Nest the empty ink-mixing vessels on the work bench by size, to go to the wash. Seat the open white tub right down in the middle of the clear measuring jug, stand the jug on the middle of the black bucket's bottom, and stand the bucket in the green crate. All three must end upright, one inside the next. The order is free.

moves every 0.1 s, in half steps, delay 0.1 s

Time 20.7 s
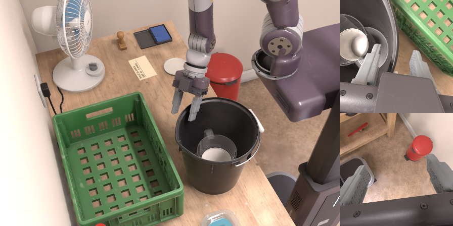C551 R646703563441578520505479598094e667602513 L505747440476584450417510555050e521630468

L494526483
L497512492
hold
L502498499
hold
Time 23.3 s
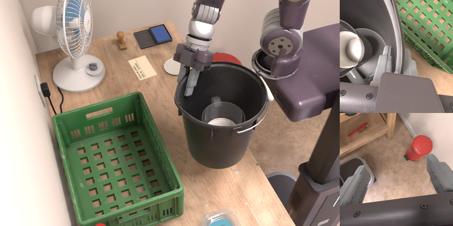C551 R646703563441578520505479598094e667602513 L504713442474584452420509559018e551603462

L419438500498508501500
L404460495498506501500
L396480493498506501500
L396490491497506499500
L398494489
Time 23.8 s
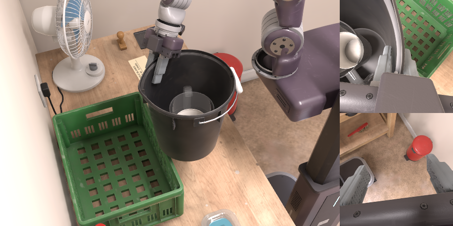C551 R646703563441578520505479598094e667602513 L479704441471584454423508564018e543603461

L398496489497504499500
L398496489497504499500
L400496488497504499500
L400496488497504499500
L398496489497506499500
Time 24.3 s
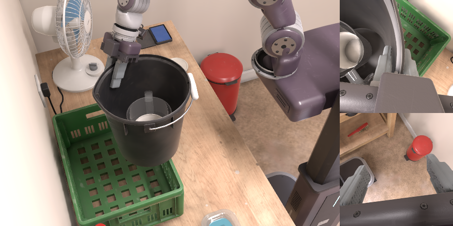C551 R646703563441578520505479598094e667602513 L452705438469584455425508566018e524612461

L403496489497506499500
L411496491
L431494492497504499500
L453494494
L479492497
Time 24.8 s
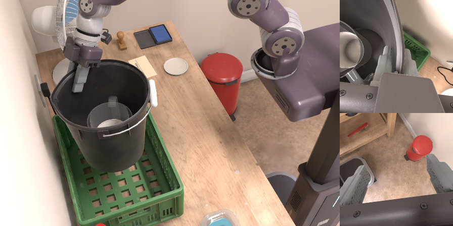C551 R645703563441578520505479598094e667602513 L430705435468584456428508569018e511624459

L497494499
hold
hold
L504494500495500496500
hold
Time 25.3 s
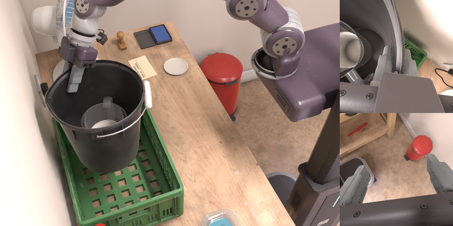C551 R646703563441578520505479598094e667602513 L429705435468584456428508569018e510625459

L507502503497500495500
L511516510500500496500
L512538507501500494500
L506560498502500492500
L501576494502500492500
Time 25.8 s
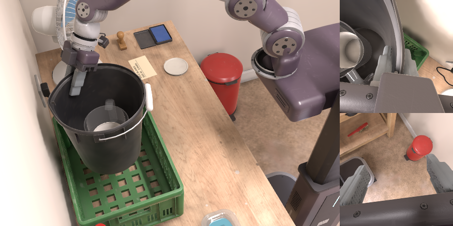C551 R646703563441578520505479598094e667602513 L430714436469585458428508569017e507628459

L501580494
L503582498
L507580500
L508578502
L507572500
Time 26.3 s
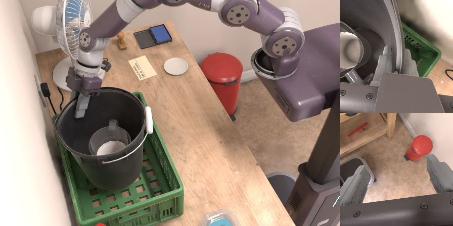C551 R646703563441578520505479598094e667602513 L429737435469586459428507569018e500641459

L507560500
L506542498
L506528501
L504520500
L507512500
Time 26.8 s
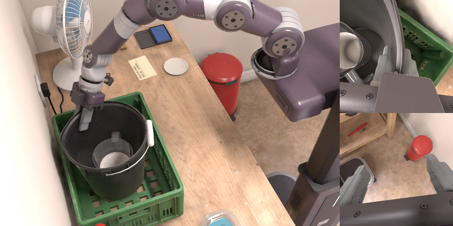C551 R646703563441578520505479598094e667602513 L429749436470586459428508569018e496650459

hold
hold
hold
L504502500502500499536
hold
hold
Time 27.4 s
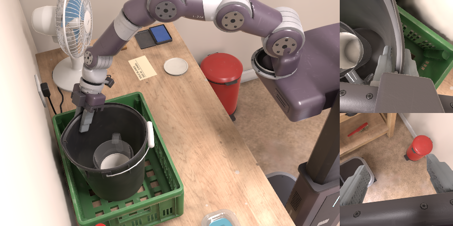C551 R646703563441578520505479598094e667602513 L429750436469586459428508569035e496650459

L504496500
L509480506
L515458516
L525434527
L531418533
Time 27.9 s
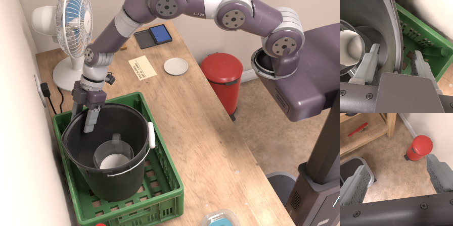C551 R646703563441579520505479598094e667602513 L431745438470586459428508569053e499643461

L533418529505500504500
L530430521511500510500
L521450510519500519500
L512466504523500525500
L512474500525500527500
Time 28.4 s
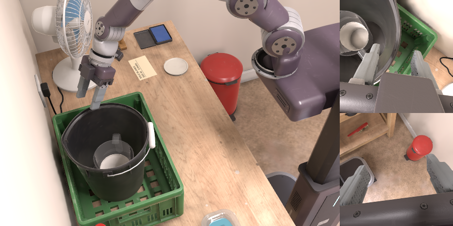C551 R646703563441579520505479598094e667602513 L437727444460586467429494570054e510627460

L512476500526502526500
L513476499527502528500
L515476497526502526500
L515480497525502524500
L513486494522502524500
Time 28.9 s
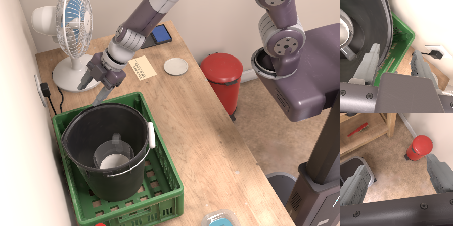C551 R646703563441579520505479598094e667602513 L439721444439578487436460565054e526628454

L517492486519498514500
Re499500498 L521494477516494499500e519498485
L518498472510492486500
L514504470504492481500
L510506472501492480500
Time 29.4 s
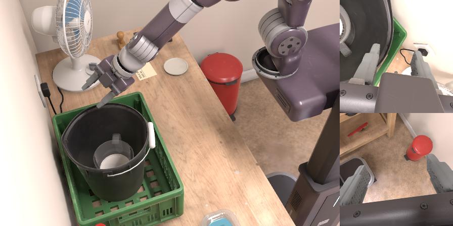C551 R646703563441578520505479598094e667602513 L443719439436577495434449556053e529626450

L510506472501492480500
L510504475501492483500
L509502480501494487500
L508500483502496489500
L510502482501494487500
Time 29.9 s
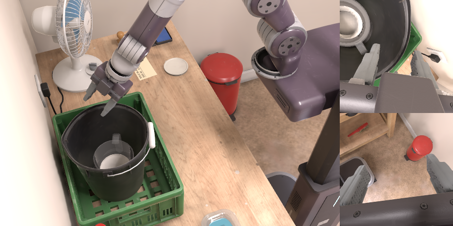C551 R646703563441578520505479598094e667602513 L445721432449586493424459551053e518617446

L510502479499494487500
L512502474499492484500
L515506464503490475500
L520512456506488468500
L520514456507488467500
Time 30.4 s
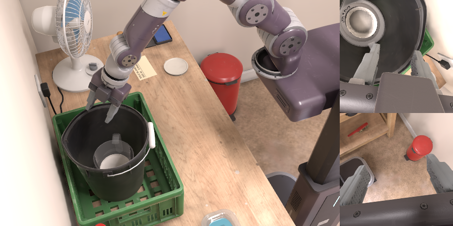C551 R646703563441578520505479598094e667602513 L448723425466594493415473545053e515620442

L521514463509488466500
L522516467509488466500
L518514472509490470500
L515510479506492477500
L511506488505494485500
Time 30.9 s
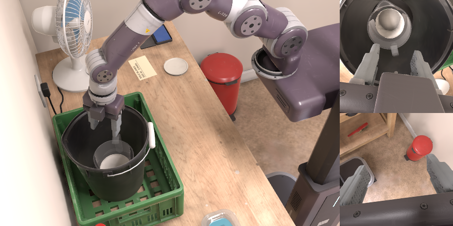C551 R646703562441578520505479598094e667602513 L452727416495600499406496534053e509630436

L507502496
hold
hold
L503498501
hold
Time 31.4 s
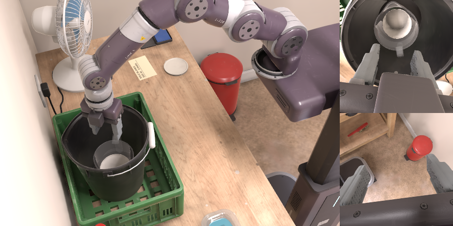C551 R646703563441578520505479598094e667602513 L454728415500600500405500532053e508632435

L504498502
hold
hold
L504514502
L504536502
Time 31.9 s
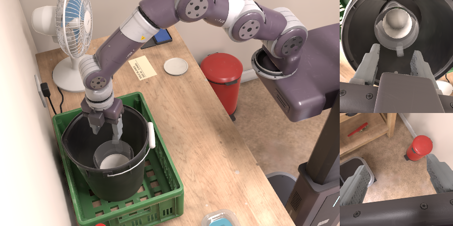C551 R646703563441578520505479598094e667602513 L454729415500600500405500532053e508632435

L502560503
L500576504
L500584504
L502582503
L502572503
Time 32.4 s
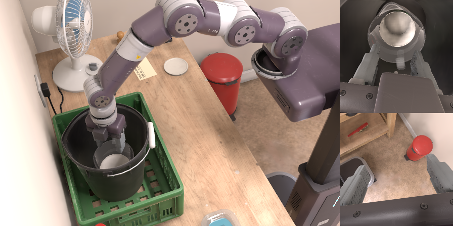C551 R646703562441578520505479598094e667602513 L454749416500600500405500532053e502643433

L502562503
L501550502
L503540501
L502522499
hold
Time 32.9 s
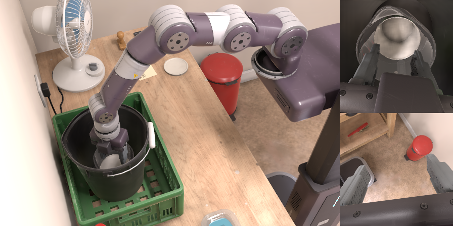C551 R646703563441578520505479598094e667602513 L454762416500600500405500532053e498652432

hold
L503496501
hold
hold
L503496501500500500540
hold
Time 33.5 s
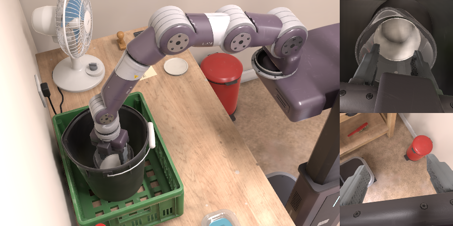C551 R646703563441578520505479598094e667602513 L454762416500600500405500532055e499652432

hold
hold
hold
L501496502
L496490505
L489486509
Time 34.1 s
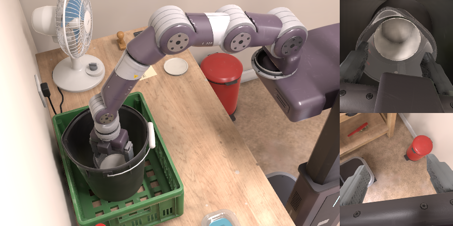C551 R646703562441578520505479598094e667602513 L454761417500600500405500532089e499652432

L488494508
L493506507
L498508504
hold
hold
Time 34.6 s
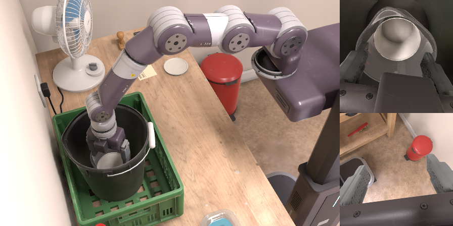C551 R646703563441578520505479598094e667602513 L452762418500600500405500532089e498653433

hold
L503498501500500500490
L503496501500500500490
L503496501500500500490
L503494501500500500475
L503482501
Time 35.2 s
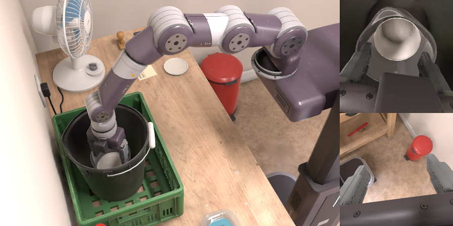C551 R646703562441578520505479598094e667602513 L452761418500600500405500532054e498653433

L503466501
L503442501
L503424501
L503410501
L506404501
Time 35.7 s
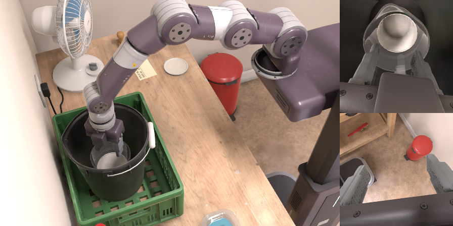C551 R646703563441578520505479598094e667602513 L452748418500600500405500532054e502642435

L515406505499500503500
L524414508497500507500
L534432512494500516500
L540448515490500525500
L546460516491500530500
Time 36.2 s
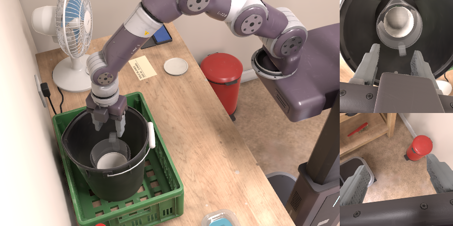C551 R646703563441579520505479598094e667602513 L457727420490599497406492532054e515622439

L546468513491500527500
L538476511494500520500
L527482509496500512500
L514490503499500506500
hold
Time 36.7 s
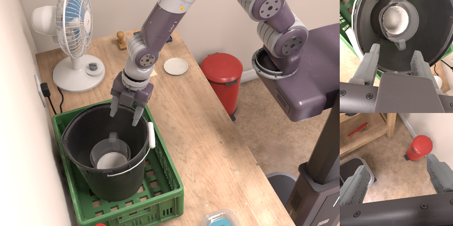C551 R646703563441578520505479598094e667602513 L466720423471595490409476534054e526612443

L500500500500500500500
hold
hold
hold
L503498501
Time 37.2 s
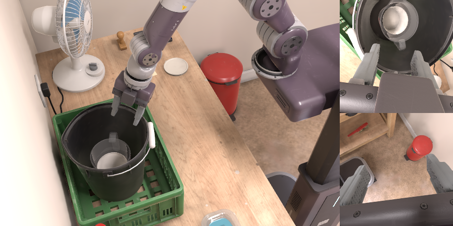C551 R646703563441578520505479598094e667602513 L466720423471595490409475534054e526612443

hold
hold
hold
hold
hold
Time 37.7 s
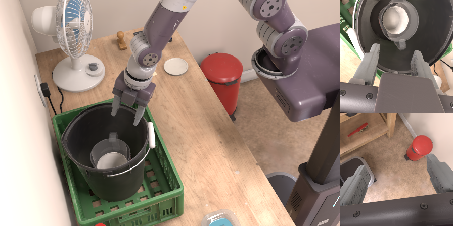C551 R646703563441578520505479598094e667602513 L466720423471595490409475534054e526612443

done
